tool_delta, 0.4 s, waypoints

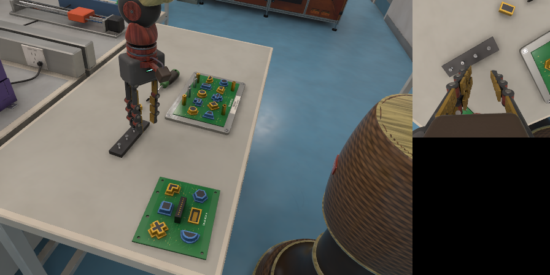R -109 460 590, 0 100 0, 72 0 70, 40. Camera 531, 7 65 76, 99 -11 0

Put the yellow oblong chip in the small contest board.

R622556516500501538500
